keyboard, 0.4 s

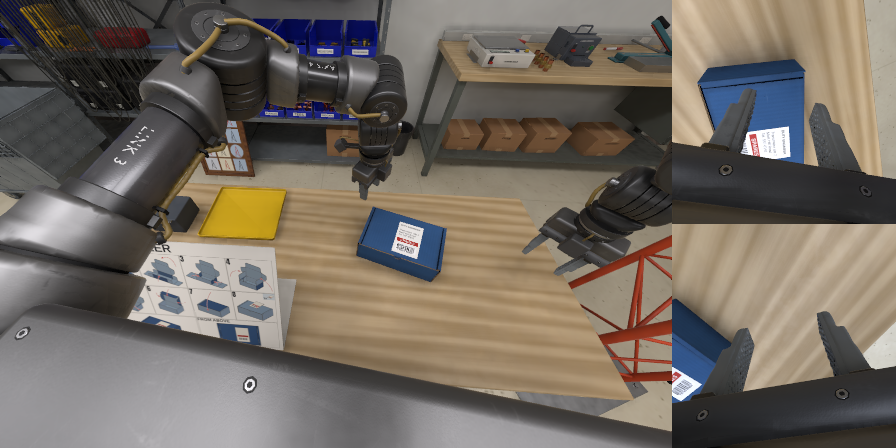R 477 460 240, 0 100 0, 64 0 -77, 59. L 96 449 457, 6 98 16, 62 -17 77, 50. Base. Head 10 54. Camera 661, 0 80 59, 100 0 0

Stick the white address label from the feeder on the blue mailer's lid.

esc
